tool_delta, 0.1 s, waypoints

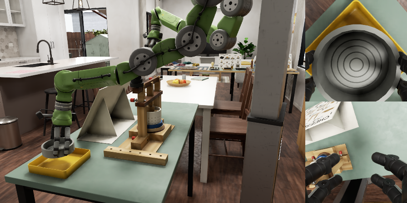R -4 93 1435, -14 97 -21, 54 26 80, 45, tips 18 -30 147, 18 30 147, -18 30 147, -18 -30 146. L -374 396 810, -19 98 -10, -47 0 88, 108, tips 19 62 148, 18 -62 147, -18 -60 147, -18 62 147. Base. Camera 479, 0 26 96, 100 2 0

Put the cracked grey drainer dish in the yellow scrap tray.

R500499500499501500501t500499500i500500500m500500500r500500500 L493500529501499502485t499472501i501547498m501544498r501453498 B500500500
